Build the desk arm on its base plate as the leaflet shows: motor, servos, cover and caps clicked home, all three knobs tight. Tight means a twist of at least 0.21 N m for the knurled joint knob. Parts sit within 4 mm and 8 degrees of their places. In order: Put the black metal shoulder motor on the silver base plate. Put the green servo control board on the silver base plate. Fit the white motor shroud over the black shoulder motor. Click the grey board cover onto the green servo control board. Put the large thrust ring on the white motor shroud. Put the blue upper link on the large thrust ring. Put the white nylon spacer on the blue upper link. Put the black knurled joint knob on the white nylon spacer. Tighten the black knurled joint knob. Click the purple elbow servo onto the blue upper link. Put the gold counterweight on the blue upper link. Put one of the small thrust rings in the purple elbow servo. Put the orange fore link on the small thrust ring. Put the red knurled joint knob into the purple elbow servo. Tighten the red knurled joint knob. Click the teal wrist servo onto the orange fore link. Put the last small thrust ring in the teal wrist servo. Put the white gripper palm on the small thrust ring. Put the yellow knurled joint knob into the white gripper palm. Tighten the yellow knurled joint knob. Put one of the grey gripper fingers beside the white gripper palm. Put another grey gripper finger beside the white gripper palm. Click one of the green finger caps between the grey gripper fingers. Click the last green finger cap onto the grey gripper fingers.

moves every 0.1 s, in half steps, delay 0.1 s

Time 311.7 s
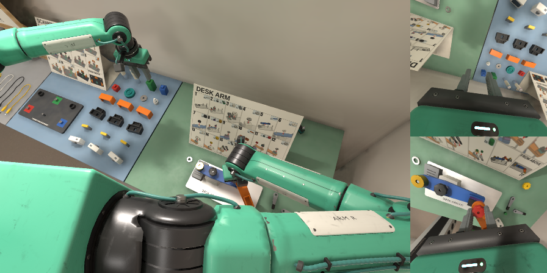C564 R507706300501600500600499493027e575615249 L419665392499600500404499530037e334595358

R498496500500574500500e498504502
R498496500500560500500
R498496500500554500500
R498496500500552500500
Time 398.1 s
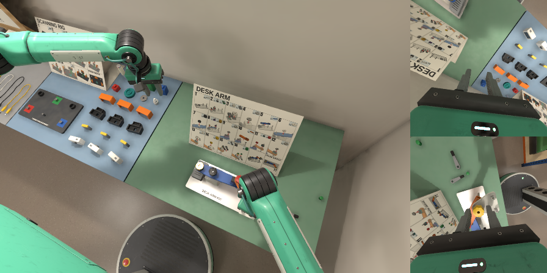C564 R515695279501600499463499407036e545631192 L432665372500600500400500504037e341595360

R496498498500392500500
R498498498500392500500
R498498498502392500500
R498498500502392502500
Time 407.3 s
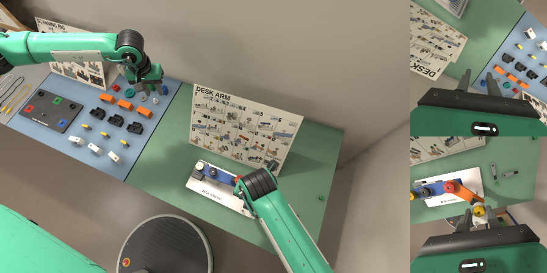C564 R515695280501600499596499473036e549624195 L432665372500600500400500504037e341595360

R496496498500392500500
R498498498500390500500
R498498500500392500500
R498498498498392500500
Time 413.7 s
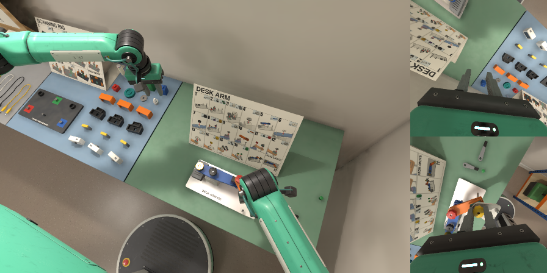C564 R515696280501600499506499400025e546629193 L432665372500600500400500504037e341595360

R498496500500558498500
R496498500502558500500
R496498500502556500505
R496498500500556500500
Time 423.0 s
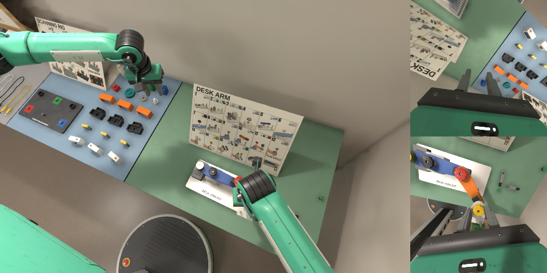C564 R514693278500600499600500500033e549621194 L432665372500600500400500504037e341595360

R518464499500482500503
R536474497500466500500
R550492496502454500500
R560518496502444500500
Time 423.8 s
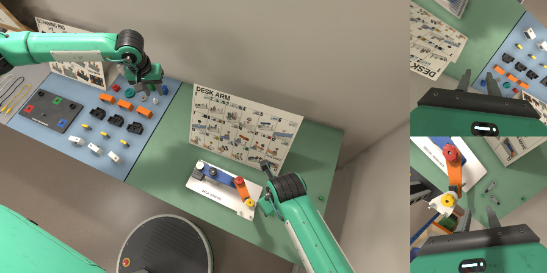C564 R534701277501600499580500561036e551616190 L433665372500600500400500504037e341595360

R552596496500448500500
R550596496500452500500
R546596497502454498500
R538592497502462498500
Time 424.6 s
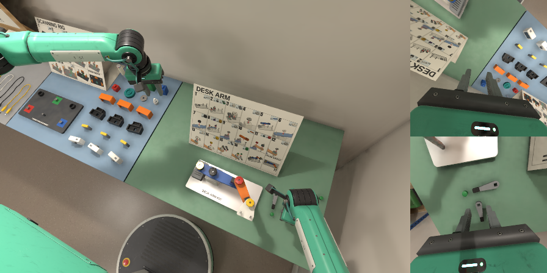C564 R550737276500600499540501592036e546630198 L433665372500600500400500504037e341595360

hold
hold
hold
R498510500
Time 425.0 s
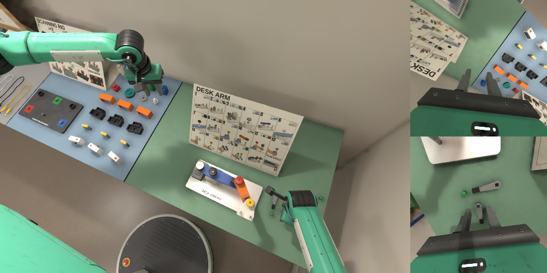C564 R550738276501600500539500592036e546631198 L432665372500600500400500504037e341595360

R498522500498500500500
R498526498
R498518498500498500500
R498508498
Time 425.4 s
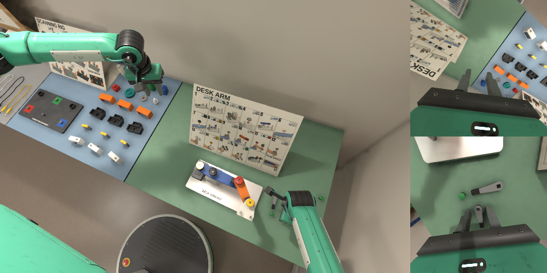C564 R550743276500600499539501592036e544634200 L433665372500600500400500504037e341595360

hold
hold
R498498500500500500464
hold
hold
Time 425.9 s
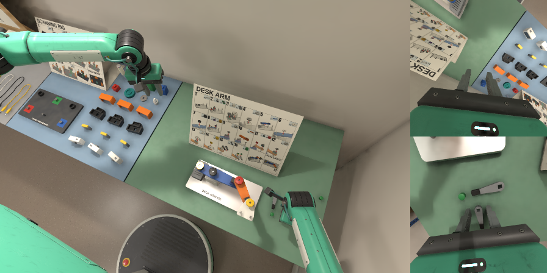C564 R550743276500600499538501592026e544634200 L432665372500600500400500504037e341595360

hold
hold
hold
R496484498500502500500
R496470498500504500500
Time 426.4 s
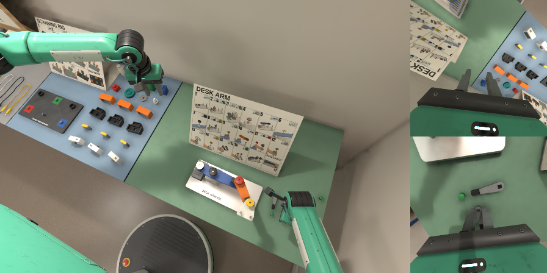C564 R550742276500600499539501592017e545633200 L433665372500600500400500504037e341595360

R492446499500508500500
R486428495500514500500
R473412494500528500500
R465408490500540500500
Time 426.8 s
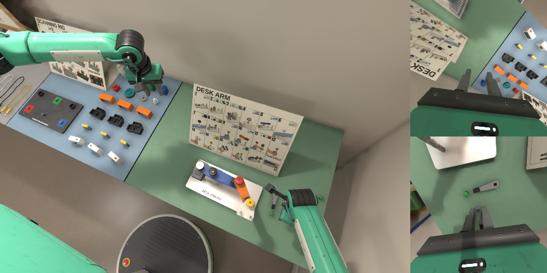C564 R547729275500600499549500587017e548626195 L433665372500600500400500504037e341595360

R455408487500552500500
R447414484498562500500
R441418484498568502500
R439422484500572502500
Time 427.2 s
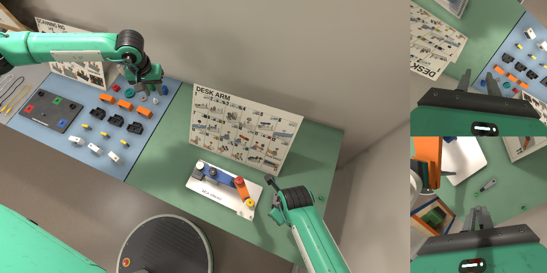C564 R537711273501600499581500559017e550618189 L432665372500600500400500504037e341595360

R439422482500574500500e507470483
R437422483500576500500
R437430483500576500500
R437442483498574502500
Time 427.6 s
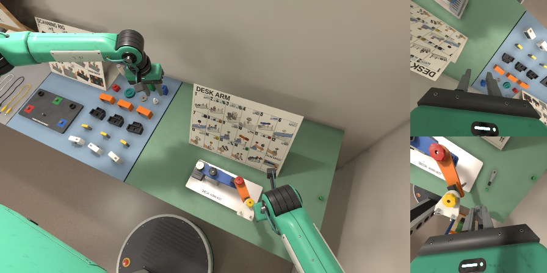C564 R525695270501600500600499508017e551612184 L432665372500600500400500504037e341595360

R441462484498570502500
R447478486498564500500
R457494489500550500500
R469500492500534500500
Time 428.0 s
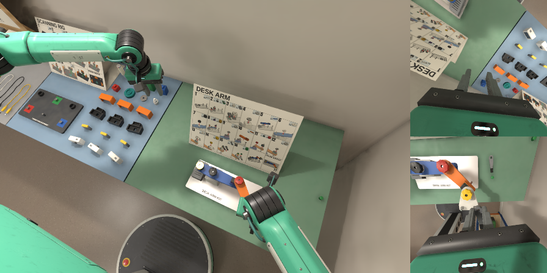C564 R514690267500600500593500464017e550613184 L432665372500600500400500504037e341595360

R484502495500518500500
hold
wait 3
R498500498500502500500
R498502498
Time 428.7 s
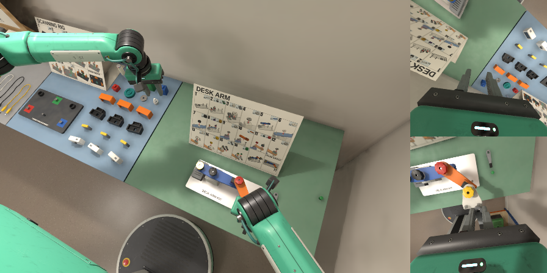C564 R512690266500600500590500457017e550614184 L433665372500600500400500504037e341595360

R498504498
R498506498
R498508498
R498510498
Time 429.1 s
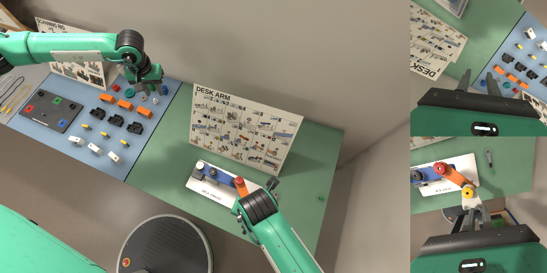C564 R513692266500600499590500456017e550615184 L432665372500600500400500504037e341595360

R498510498
R496508500
R496508500
R498510498
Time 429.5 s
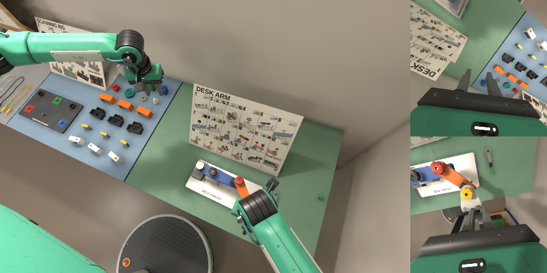C564 R513694266500600500590500456017e550616184 L432665372500600500400500504037e341595360

R498510498
R498510498
R498510500
R498506500
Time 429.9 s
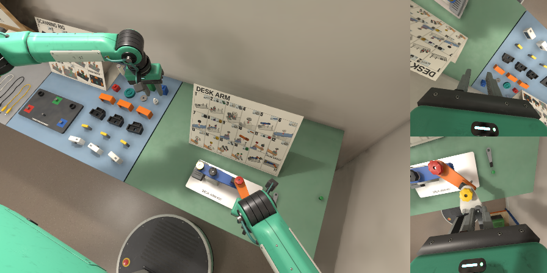C564 R513697266500600499590500456017e549617184 L432665372500600500400500504037e341595360

hold
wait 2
R498498500
hold
hold
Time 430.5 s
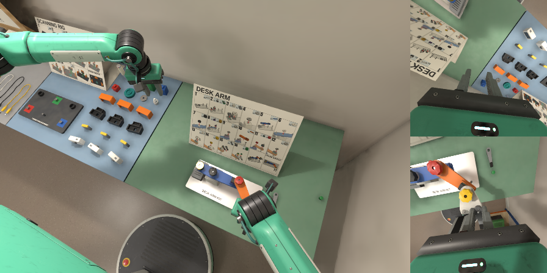C564 R513697266500600499590500456017e549617185 L432665372500600500400500504037e341595360

hold
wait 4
R498498498500500500515
R498498498500500500509
hold
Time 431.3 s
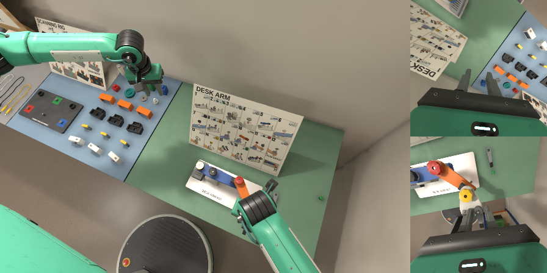C564 R513697266500600499590500456030e549617184 L432665372500600500400500504037e341595360

hold
R496494498
R496484498
R498470500
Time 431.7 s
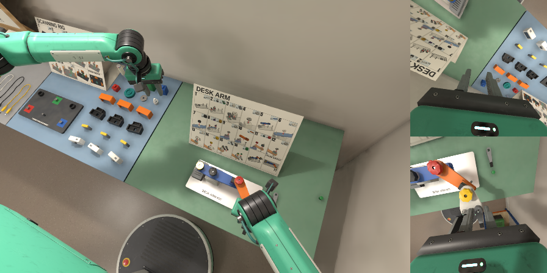C564 R513696266500600499590500456026e549616184 L433665372500600500400500504037e341595360

R500458500
R502454504500500500510
R513462511500498500500
R526474522500496500500
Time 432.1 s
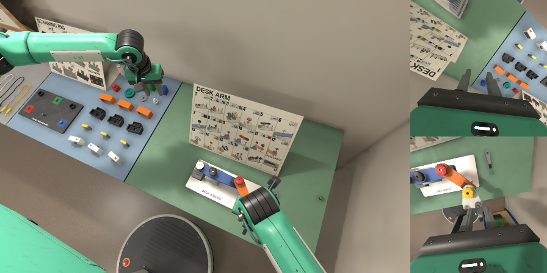C564 R514688267500600499590500456026e550613184 L432665372500600500400500504037e341595360

R543492537500494498500
R553510546500494498500
R555534546500494500500
R549556543502494500500
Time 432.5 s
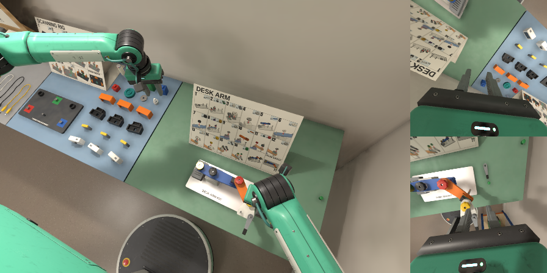C564 R525690276500600499592500460036e550617189 L433665372500600500400500504037e341595360

R543576535502494500500
R536586529502494498500
R532594528
R530596526500496498500
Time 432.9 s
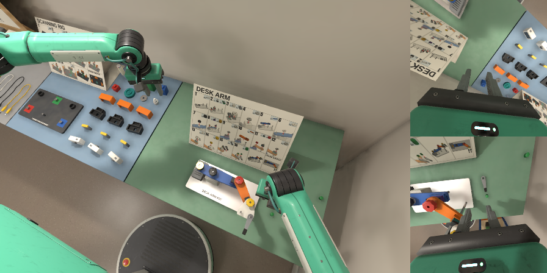C564 R533707283500600500593500464036e548626195 L433665372500600500400500504037e341595360

R530598526500496498500
R530594526502496498500
R528590524502496500500
R526578520
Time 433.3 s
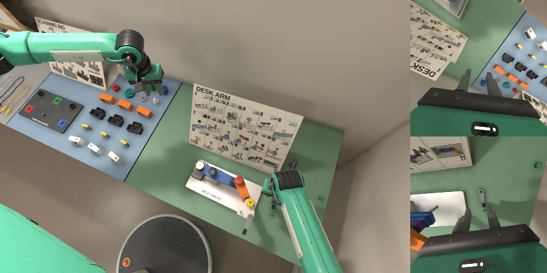C564 R540728289500600499594500467036e543636203 L433665372500600500400500504037e341595360

R519562517500498498500
R511542511500498498500
R504520506502498498500
hold
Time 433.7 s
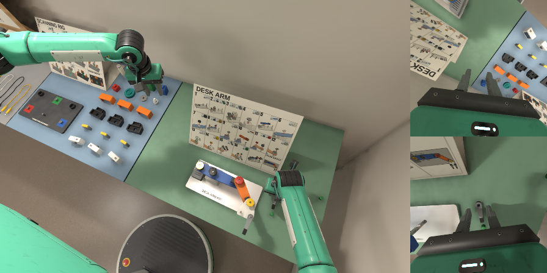C564 R543738292500600499595500468036e540641208 L433665372500600500400500504037e341595360

hold
hold
R498510498
R498522498
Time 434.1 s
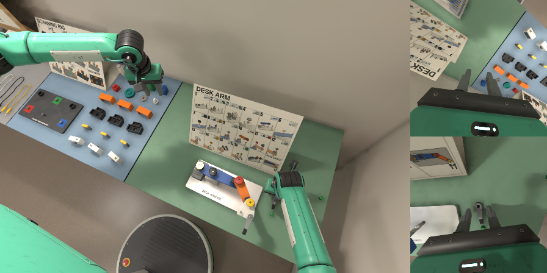C564 R543739291501600499595499468036e540642208 L432665372500600500400500504037e341595360

R498526498
R496518498
R496510498
hold
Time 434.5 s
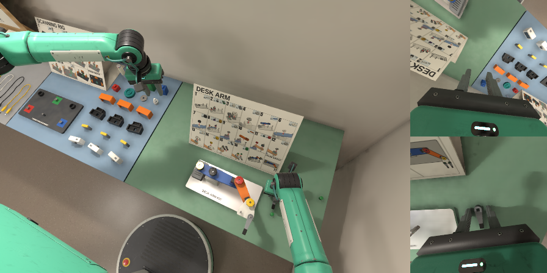C564 R543743291500600499595499468036e538644209 L432665372500600500400500504037e341595360

hold
R498496498500500498464
hold
hold
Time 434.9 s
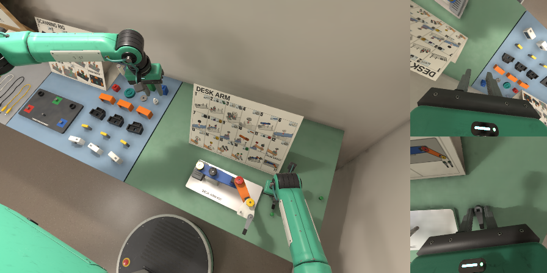C564 R543743291501600499595499468017e538644209 L432665372500600500400500504037e341595360

R500498500
hold
hold
hold
R496484498
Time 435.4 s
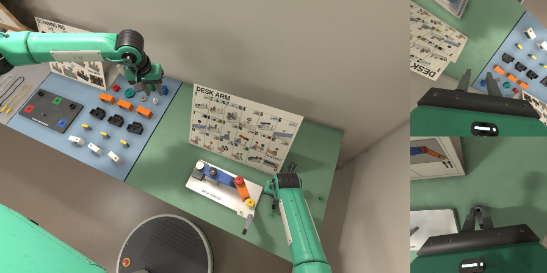C564 R543743291501600499595499468017e538644209 L432665372500600500400500504037e341595360

R494470496
R487448493
R479430489500502500500
R473414484
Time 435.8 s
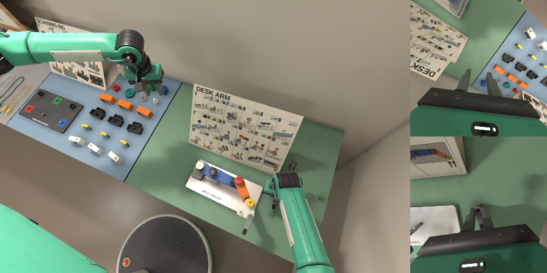C564 R542736290502600500595498468017e541639205 L433665372500600500400500504037e341595360

R464406481498504500500
R458400479
R456400477500504502500
R456400477500504502500
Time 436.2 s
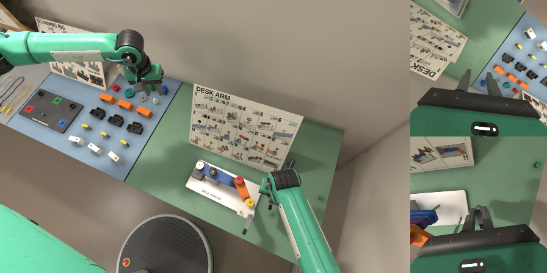C564 R535716287502600500594498466017e546630198 L432665372500600500400500504037e341595360

R458400477498504500500
R456400475498504500500e517458487
R450410474498504502500
R442426468500506502500
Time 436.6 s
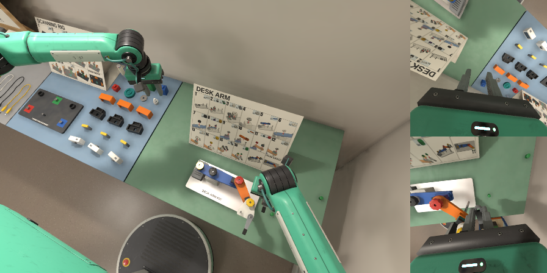C564 R526696282502600500593498463017e550621193 L432665372500600500400500504037e341595360

R433446463500506500500
R427472459498508500500
R425494459498508502500
R437510466
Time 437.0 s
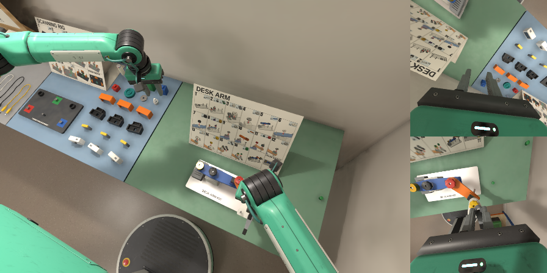C564 R512686274502600499591498458017e550619190 L432665372500600500400500504037e341595360

R454516475500504500500
R475516486
R490512495
hold
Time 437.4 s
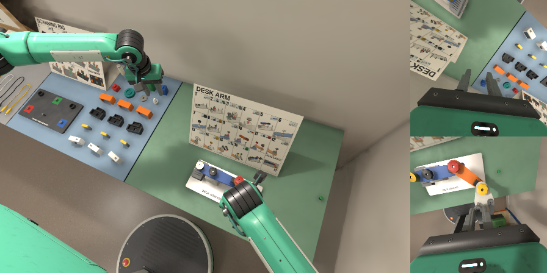C564 R505690270501600499590498456017e549622190 L432665372500600500400500504037e341595360

R498500498
hold
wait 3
R500500498
R500504498
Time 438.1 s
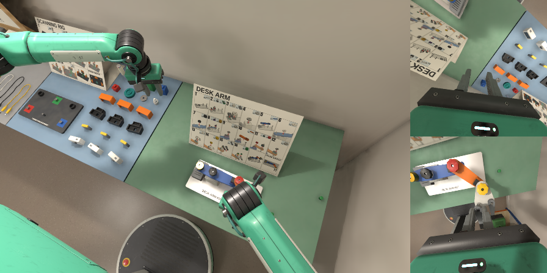C564 R505690270501600499590499456017e549622190 L432665372500600500400500504037e341595360

R498506498
R496508498
R498508498
R498508498
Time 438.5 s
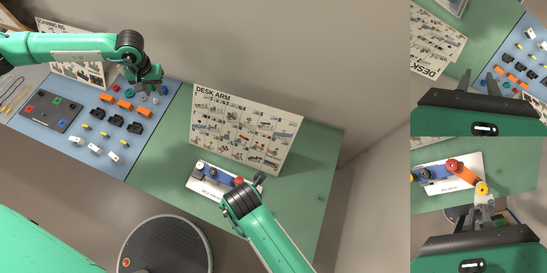C564 R505692270501600499590499456017e548622189 L432665372500600500400500504037e341595360

R498508500
R498510500
R496510498
R496510498
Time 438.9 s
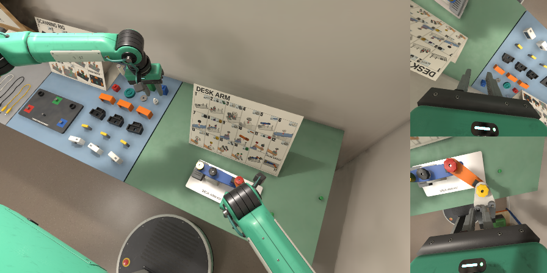C564 R505694270501600499590498456017e548623190 L432665372500600500400500504037e341595360

R496508498
R498508498
R498508498
hold
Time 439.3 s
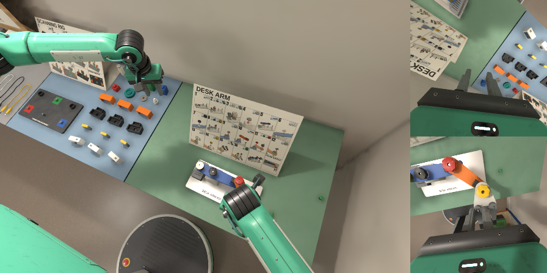C564 R505696270501600499590498456017e548624190 L432665372500600500400500504037e341595360

hold
R498500500500500500514
R498500500500500500509
hold
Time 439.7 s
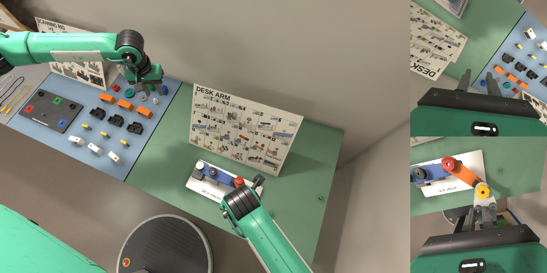C564 R505697270501600499590499456026e548624190 L432665372500600500400500504037e341595360

hold
R498496498
R498484498
R498470498
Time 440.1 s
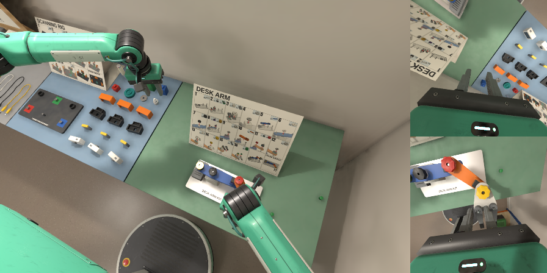C564 R505697270501600499590499456026e548624190 L432665372500600500400500504037e341595360

R504458502
R514456503500500500506
R535462508
R555474512
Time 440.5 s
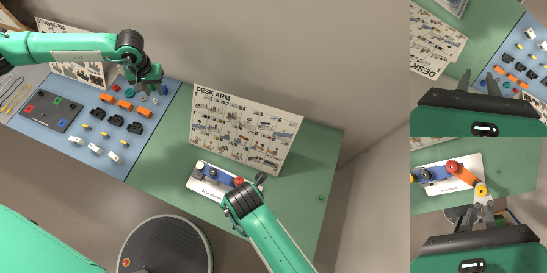C564 R507689271501600500590499456032e549619189 L432665372500600500400500504037e341595360

R575494517
R588508520
R590526520
R588540520
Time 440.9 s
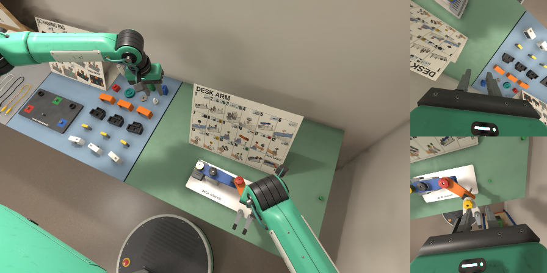C564 R524689274501600499590499456032e550616187 L432665372500600500400500504037e341595360

R584554518
R582562518
R579564516
R579564516
